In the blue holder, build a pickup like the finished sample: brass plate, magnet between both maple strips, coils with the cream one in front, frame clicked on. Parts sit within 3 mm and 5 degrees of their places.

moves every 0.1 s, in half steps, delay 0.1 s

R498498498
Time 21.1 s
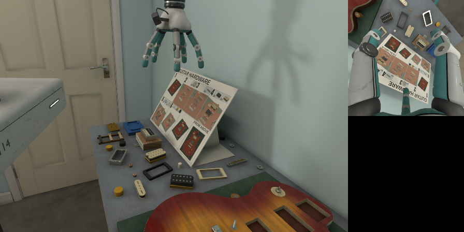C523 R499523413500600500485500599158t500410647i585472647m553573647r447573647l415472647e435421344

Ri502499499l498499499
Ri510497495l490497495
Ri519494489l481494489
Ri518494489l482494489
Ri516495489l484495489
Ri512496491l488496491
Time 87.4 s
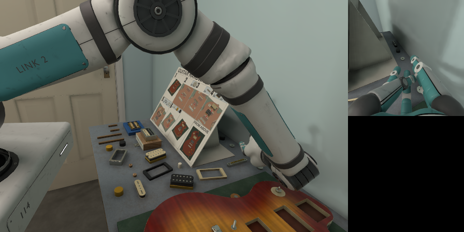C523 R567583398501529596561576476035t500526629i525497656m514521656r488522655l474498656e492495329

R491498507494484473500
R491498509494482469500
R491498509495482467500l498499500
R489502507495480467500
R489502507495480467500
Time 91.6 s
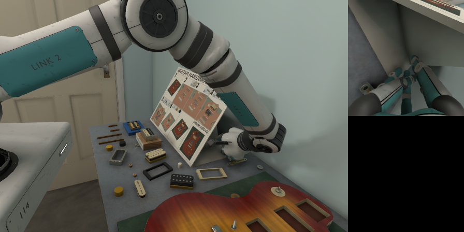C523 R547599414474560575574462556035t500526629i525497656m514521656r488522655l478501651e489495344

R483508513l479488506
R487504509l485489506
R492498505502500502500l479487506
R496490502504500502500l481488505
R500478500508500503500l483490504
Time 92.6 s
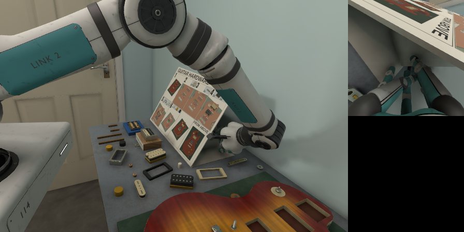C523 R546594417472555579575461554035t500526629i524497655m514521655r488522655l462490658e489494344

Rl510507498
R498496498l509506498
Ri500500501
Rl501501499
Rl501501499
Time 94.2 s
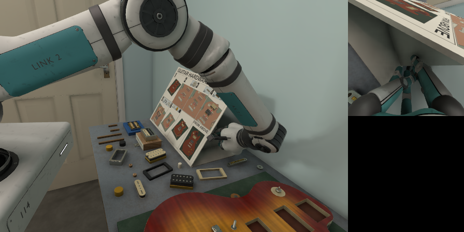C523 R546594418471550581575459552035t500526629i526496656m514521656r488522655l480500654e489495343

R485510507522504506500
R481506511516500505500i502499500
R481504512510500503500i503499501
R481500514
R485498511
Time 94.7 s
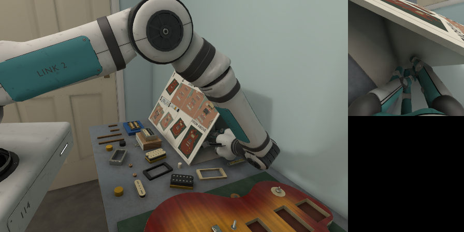C523 R542596420471537588578456544035t500526629i523497655m514521656r488522655l480500654e492500343

R489496507i503499501
Ri504498501
hold
R498498498i504498501
hold
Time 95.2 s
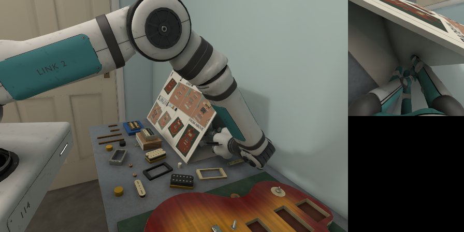C523 R541596422471537588578456544035t500526629i526496656m514521656r488522655l480500654e491499345

hold
Ri503499500
Ri503500500
Ri498501499
R496496500
R494496502i497501499
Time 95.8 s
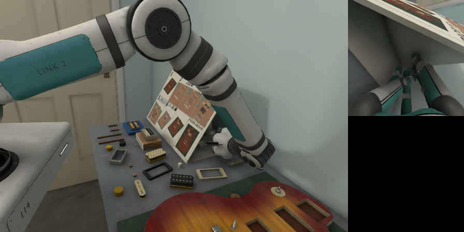C523 R541596422471537588578456544035t500526629i528495656m514521656r488522655l480500654e491499345

R492498503i498501500
R492498505i498501500
R492498505
R492498503
hold
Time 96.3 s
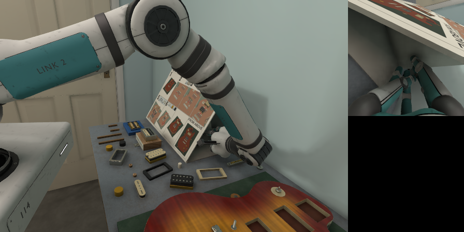C523 R539596423471537588578456544035t500526629i524497655m514521656r488522655l480500654e490499345

Ri501499500
Ri502499500
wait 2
R502498494
R509496491498498498500
R521492490499496492500
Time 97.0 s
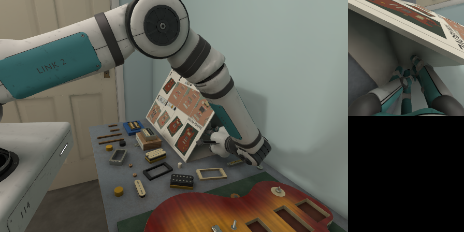C523 R539596423471537588578456544035t500526629i525496655m514521656r488522655l480500654e490499345

R533488495497494486500
R538488505495492482500
R541486515496490478500
R538488521496486476500
R536490523496486476500
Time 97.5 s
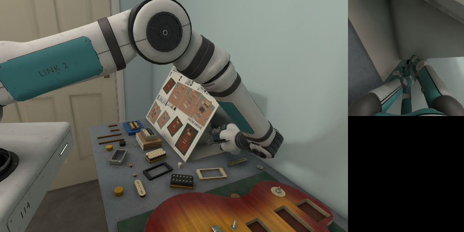C523 R548594424471544585568448551035t500526629i526496655m514521656r488522655l480500654e491501346

R530490529498486476500
R521492536498484476500
R505494541500486478500
R491496537501490482500
R488494527501494490500
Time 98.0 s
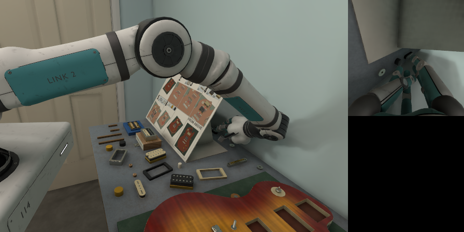C523 R555593433469552580548436560035t500526629i526496655m514521656r488522655l480500654e492508351

R491496515500496496500
R495498508
hold
R498496498
hold
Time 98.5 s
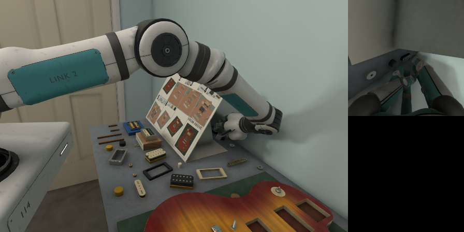C523 R553593438469553579542434562035t500526629i526496655m514521656r488522655l480500654e491508353

hold
hold
R494498496
R489498493
R485496491
R483496491
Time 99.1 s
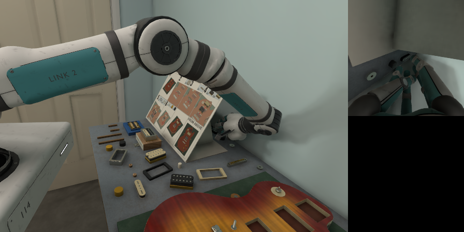C523 R552593437469553579543434562035t500526629i526496655m514521656r488522655l480500654e491507353

R483498491
R485498491i499500500
R483498491i499500500
R483498491
R487496493500500498500i501498501
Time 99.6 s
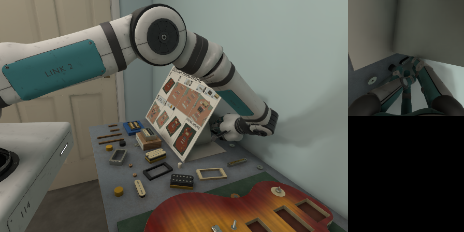C523 R548593435469553579543434562035t500526629i524498655m514521656r488522655l480500654e489502352

R489496493
Ri503498501
hold
R498498498i503498501
hold
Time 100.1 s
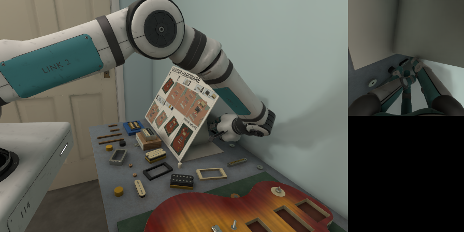C523 R546592434470554579542434562035t500526629i525497655m514521656r488522655l480500654e488500352

Ri502498500
Ri501499500
Ri499500500
R504496502
R509496507502502498500i499501499
R517496517504502496500i501501500
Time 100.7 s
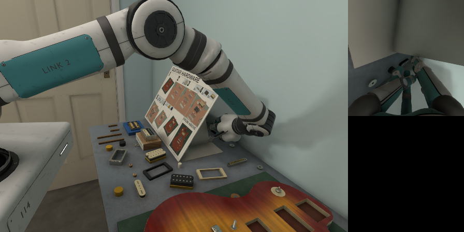C523 R546592434470554579542433562035t500526629i527495656m514521656r488522655l480500654e489500352

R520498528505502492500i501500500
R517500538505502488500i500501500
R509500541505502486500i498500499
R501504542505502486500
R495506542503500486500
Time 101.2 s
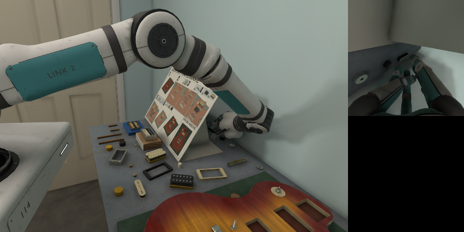C523 R551593443475553581538428558035t500526629i525496656m514521656r488522655l480500654e489504355

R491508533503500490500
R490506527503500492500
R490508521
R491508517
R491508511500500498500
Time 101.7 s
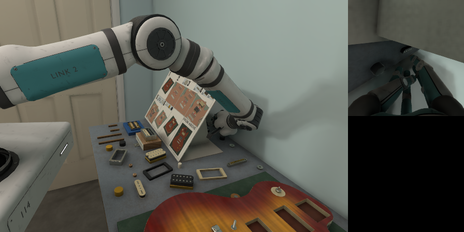C523 R550595452479553582532424557035t500526629i525496655m514521656r488522655l480500654e487506360

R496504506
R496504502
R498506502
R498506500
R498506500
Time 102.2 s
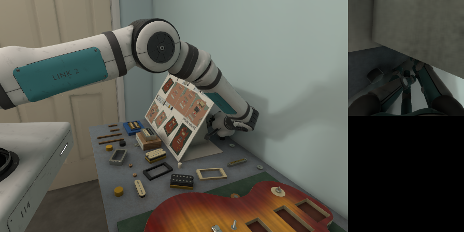C523 R548598454479553582531424557035t500526629i525496655m514521656r488522655l480500654e487508361

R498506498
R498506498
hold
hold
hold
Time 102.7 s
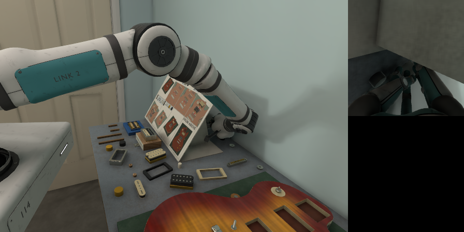C523 R549600455479553582531424557035t500526629i525496655m514521656r488522655l480500654e488509361

hold
R496492494500500502500
R497486488501498508500
R498478480501496516500
R496474474498498524500
R496478478496504530500
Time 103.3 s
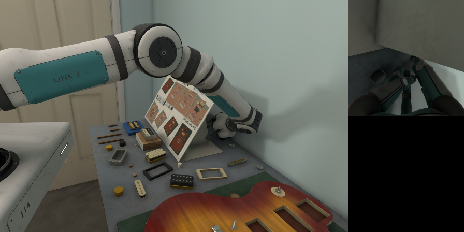C523 R548597452474551582537427557035t500526629i525496655m514521656r488522655l480500654e488510360

R495484484495508532500
R495492488493512534500
R497492488491512533500
R495494490491512533500
R495494492491514531500
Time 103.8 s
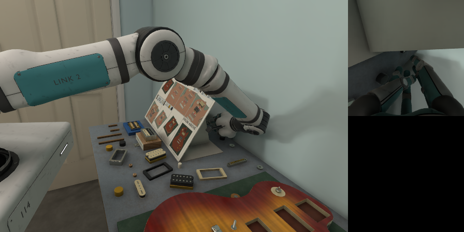C523 R547594448466547581561445557035t500526629i525496655m514521656r488522655l480500654e490511358

R496496494489514531500
R496496494489514531500
R496498496489514531500
R498496498489512531500
R498496500489512533500
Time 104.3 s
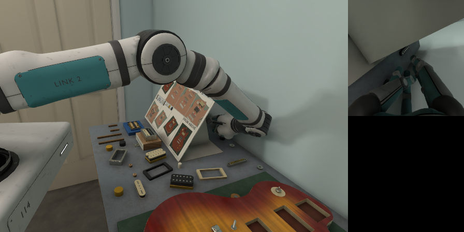C523 R547594447464545582581472552035t500526629i525496655m514521656r488522655l480500654e491513357

R496498502489512533500
R494498504489512531500
R494498505489512531500
R493498509489512531500
R491502513487512531500
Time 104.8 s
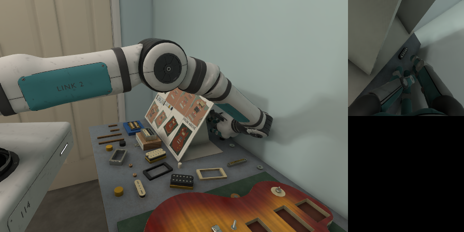C523 R546594449459542581590504543035t500526629i525496655m514521656r488522655l480500654e491517358

R486500521488512529500
R481500531488510525500
R481500537490508519500
R481500537493506513500
R484500527
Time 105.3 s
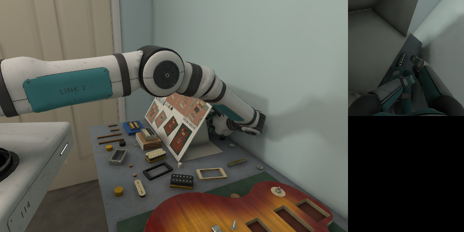C523 R542595457457541580590529533035t500526629i525496655m514521656r488522655l480500654e490521362

R489498515500502502500
R494496505
hold
R498496498500500500500
R498498498
hold
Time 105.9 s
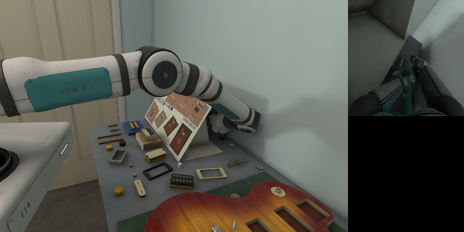C523 R540595460457541581590531532035t500526629i525496655m514521656r488522655l480500654e489521364

hold
R496498500
R496500502
R496504504
R496506504
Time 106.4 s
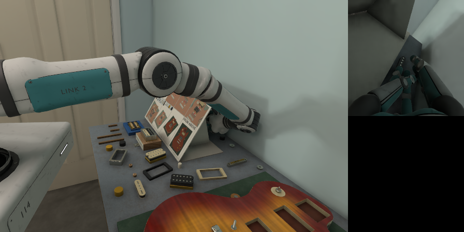C523 R540595461457541581590531532035t500526629i525496655m514521656r488522655l480500654e489522364

R496506502
R496506500502500500500
R498504498
R498504498l492498501
R498502496l490498502
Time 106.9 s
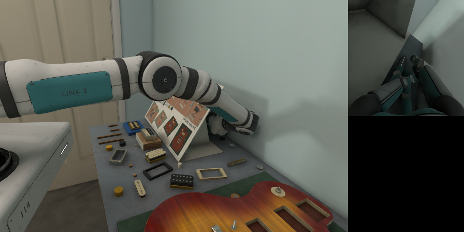C523 R540597462457540581590531532035t500526629i525496655m514521656r488522655l483499654e489524365

R498500494498500498500l488499502
R501500490496500498500l486499502
R503498484496500498500l485499502
R505498482496500496500l484499501
R506500480496502496500l483500501
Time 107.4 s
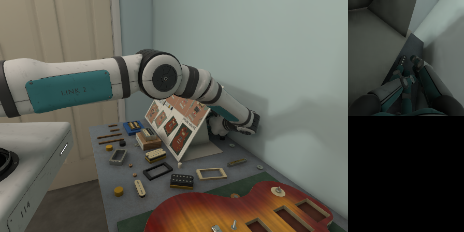C523 R541597460458542580590530531035t500526629i525496655m514521656r488522655l483499654e489523364

R503502482494502496500l483500501
R503500484l485501501
R501502488496500498500l484502502
R499502490l483502503
R498502494l481502504
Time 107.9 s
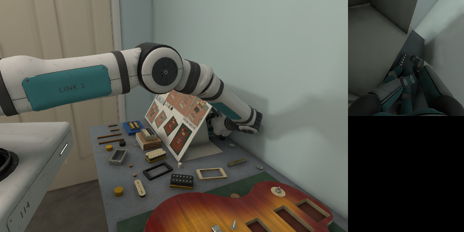C523 R542597456460546579591529530035t500526629i525496655m514521656r488522655l480498651e489519363

Rl484502504
Rl481502504
Rl484503504
Rl494499503
Rl497500502
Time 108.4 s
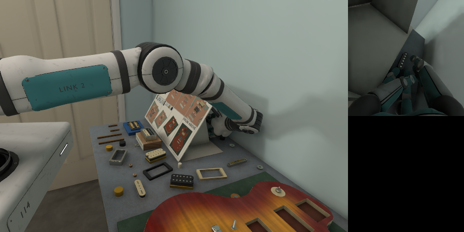C523 R542597456460546579591529529035t500526629i525496655m514521656r488522655l470499654e489519362

R496500498l497500502
R496494498498500502500l497499501
R498488496498502506500l497499501
R498480494497506512500l496498501
R498474494494510520500l502499500
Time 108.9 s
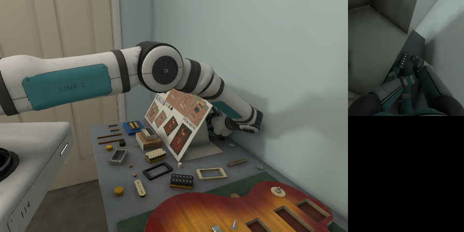C523 R542596456459546579590532528035t500526629i525496655m514521656r488522655l470499656e489518362

R498478498490512525500l505500499
R496488502488514529500
R494492504485516531500
R494492505485516531500
R494492505485516531500
